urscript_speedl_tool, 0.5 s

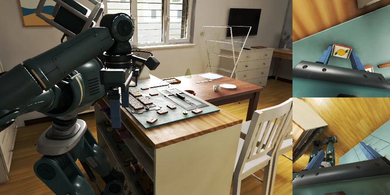R -66 225 488, 0 100 0, -8 0 -100, 110. L -116 494 1601, 0 100 0, 99 0 -11, 56. Base. Camera 522, 0 36 93, 100 0 0

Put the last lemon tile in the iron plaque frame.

speedl(in_tool([0.000, 0.000, 0.000, 0.00, 0.00, 0.00]), a=5) # right
rq_move(0) # right
speedl(in_tool([-0.010, 0.004, -0.047, 0.00, 0.00, -0.02]), a=5) # left
rq_move(141) # left
set_base([0.000, 0.000, 0.000])
